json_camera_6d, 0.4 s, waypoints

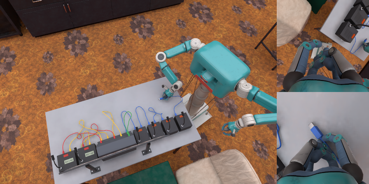R 245 56 1836, -49 54 69, 82 1 57, 0, tips 0 18 95, 7 0 121, 0 -16 67, -8 0 121. L 630 289 1404, -42 49 77, -89 -5 -45, 0, tips 0 -18 95, 12 0 123, 0 16 67, -11 0 123. Base. Camera 1659, 1 -47 -88
{"right": {"position": [0.245, 0.056, 1.836], "rotation": [-0.303, -0.842, 0.446, 0.820, 0.008, 0.572], "gripper": 0.000, "thumb": [0.000, 0.018, 0.095], "index": [0.007, 0.000, 0.121], "middle": [0.000, -0.016, 0.067], "ring": [-0.008, 0.000, 0.121]}, "left": {"position": [0.630, 0.289, 1.404], "rotation": [0.183, 0.873, -0.453, -0.890, -0.049, -0.453], "gripper": 0.000, "thumb": [0.000, -0.018, 0.095], "index": [0.012, 0.000, 0.123], "middle": [0.000, 0.016, 0.067], "ring": [-0.011, 0.000, 0.123]}, "base": [0.000, 0.000, 0.000]}

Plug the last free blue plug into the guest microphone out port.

{"right": {"position": [0.264, 0.048, 1.799], "rotation": [-0.408, -0.807, 0.426, 0.787, -0.076, 0.612], "gripper": 0.000, "thumb": [0.000, 0.023, 0.085], "index": [-0.003, 0.000, 0.115], "middle": [0.000, -0.016, 0.075], "ring": [0.000, 0.000, 0.117]}, "left": {"position": [0.630, 0.289, 1.404], "rotation": [0.183, 0.873, -0.453, -0.890, -0.049, -0.453], "gripper": 0.000, "thumb": [0.000, -0.023, 0.085], "index": [0.012, 0.000, 0.123], "middle": [0.000, 0.016, 0.075], "ring": [-0.012, 0.000, 0.123]}, "base": [0.000, 0.000, 0.000]}
